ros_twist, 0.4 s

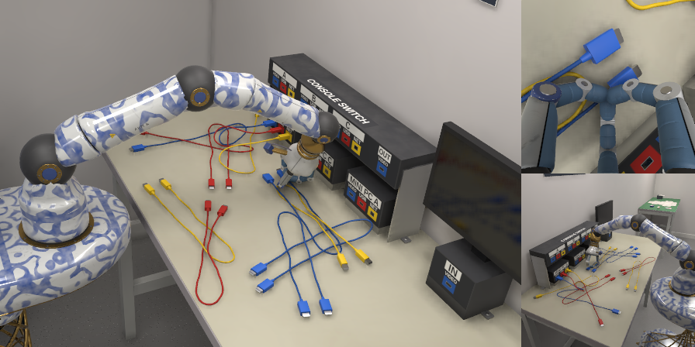R 656 6 4, -1 49 -87, 86 45 24, 0, tips 0 -8 131, 6 3 130, -6 3 130. Base. Camera -122 -1173 909, 43 73 -53, 88 -47 7

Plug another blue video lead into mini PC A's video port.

twist: {linear: {x: 0.006, y: 0.003, z: 0.010}, angular: {x: 0.01, y: -0.02, z: 0.02}}
gripper: {position: 0.000}
thumb: {thumb_x: 0.000, thumb_y: -0.009, thumb_z: 0.006}
index: {index_x: 0.001, index_y: 0.000, index_z: 0.010}
middle: {middle_x: -0.001, middle_y: 0.000, middle_z: 0.007}
cmd_vel: {linear: {x: 0.000, y: 0.000}, angular: {z: 0.000}}
